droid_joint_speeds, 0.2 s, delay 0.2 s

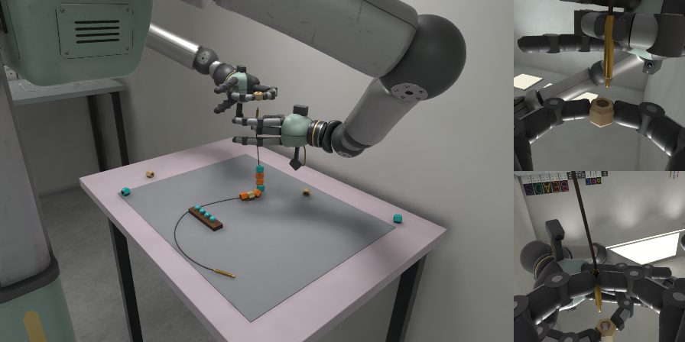R joints 63 42 -106 86 -1 62 -40, 437 -13 204, -33 95 0, -95 -33 1, 0, tips 0 -12 129, 23 77 145, 0 6 131, -23 78 145. L joints 61 44 -93 95 -12 54 -41, 434 -27 268, -32 -95 0, 95 -32 0, 15, tips 0 19 128, 23 -99 133, 0 -14 131, -23 -97 134. Torso joints 890. Base. Camera -137 -668 487, 60 67 -43, 75 -66 2

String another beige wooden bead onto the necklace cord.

[0.00, 0.00, 0.00, 0.00, 0.00, 0.00, 0.00, 1.00, 0.000, 0.000, 0.000, 0.000, 0.000, 0.000, 0.000, 0.000, 0.000, 0.000, 0.000, 0.000, 0.13, -0.01, -0.09, -0.03, -0.20, -0.11, 0.11, 1.00, 0.000, 0.003, 0.005, 0.000, 0.007, 0.006, 0.000, -0.007, 0.003, 0.000, 0.000, 0.000, 0.000, 0.000, 0.000, 0.00]
